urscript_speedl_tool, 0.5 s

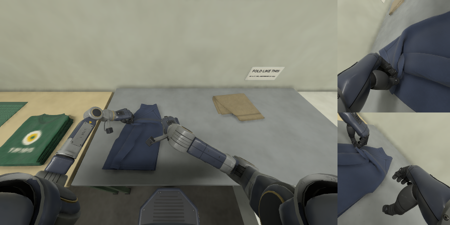R -11 516 306, -4 99 16, -26 -17 95, 75, tips 15 2 124, 21 91 125, 4 92 125, -13 92 122, -27 91 109. L -252 615 433, 6 98 20, -84 15 -52, 0, tips 15 -40 125, 20 -53 126, 4 -48 124, -13 -47 121, -28 -49 109. Base. Head 0 50. Camera 1493, 0 77 64, 100 0 0

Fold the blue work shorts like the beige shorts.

speedl(in_tool([0.000, 0.000, 0.000, 0.00, 0.00, 0.00]), a=5) # right
rq_move(57) # right
set_thumb([0.000, 0.000, 0.000]) # right
set_index([0.000, 0.000, 0.000]) # right
set_middle([0.000, 0.000, 0.000]) # right
set_ring([0.000, 0.000, 0.000]) # right
set_little([0.000, 0.000, 0.000]) # right
speedl(in_tool([-0.029, 0.004, -0.026, 0.23, 0.09, 0.05]), a=5) # left
rq_move(213) # left
set_thumb([-0.005, 0.068, 0.020]) # left
set_index([0.003, -0.050, 0.011]) # left
set_middle([-0.001, -0.036, 0.006]) # left
set_ring([0.000, -0.028, 0.000]) # left
set_little([0.001, -0.024, 0.000]) # left
set_base([0.000, 0.000, 0.000])
set_head([0.00, 0.00])
